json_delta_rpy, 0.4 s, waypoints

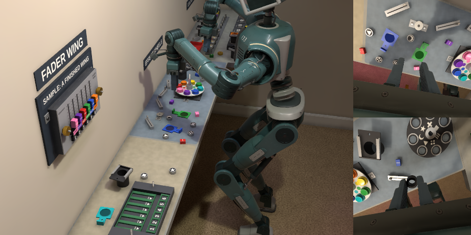R 316 -107 1003, 7 -2 -100, -23 -97 0, 21. L 365 356 1024, 0 0 -100, 6 -100 0, 32. Base. Camera -32 1954 1885, 20 -83 -53, -97 -24 0

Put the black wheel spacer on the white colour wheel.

{"right": {"position": {"x": 22.8, "y": 151.2, "z": -1.1}, "rotation": {"roll": 0.0, "pitch": -0.4, "yaw": 8.6}, "grip": 0.10}, "left": {"position": {"x": -0.1, "y": 0.1, "z": 0.0}, "rotation": {"roll": -0.1, "pitch": 0.0, "yaw": 0.0}}}
